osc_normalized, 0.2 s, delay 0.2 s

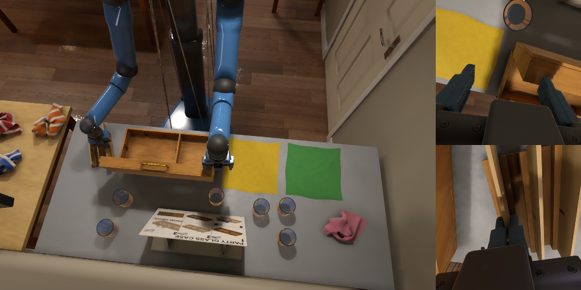R 418 -414 868, -1 0 -100, 26 -97 0, 8. L 617 164 1105, 0 0 -100, 0 -100 0, 94. Base. Camera 1005 161 2255, -39 0 -92, 1 100 0

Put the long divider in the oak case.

[-0.005, 0.003, 0.077, 0.007, -0.011, 0.000, 1.00, 0.000, 0.000, 0.000, 0.000, 0.000, 0.000, -1.00, 0.000, 0.000, 0.000]
